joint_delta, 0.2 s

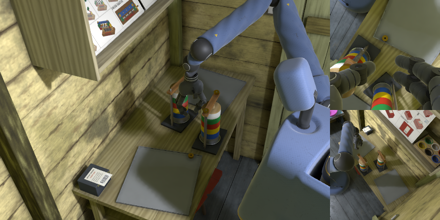R joints 133 25 -112 123 -67 30 134, 591 -35 322, 2 0 -100, 60 80 1, 31, tips 0 -27 176, 15 26 178, -15 26 178. Torso joints 637. Base. Camera -272 932 1432, 56 -52 -65, -71 -70 -5

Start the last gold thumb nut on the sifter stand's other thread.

R456492499518515457516501t500501500i500500500m500499500 B500500500
